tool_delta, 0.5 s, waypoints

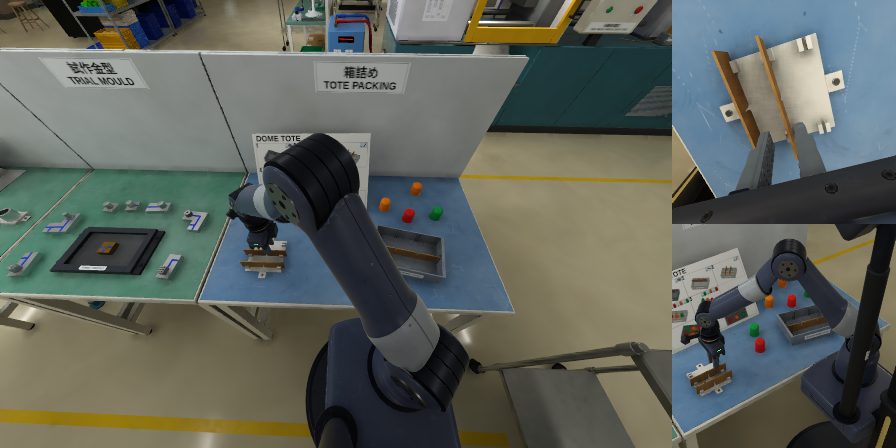R -220 640 379, 0 100 0, 4 0 100, 24. Base. Camera 713, 0 81 59, 100 0 0

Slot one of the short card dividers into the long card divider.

R500500536500500500489
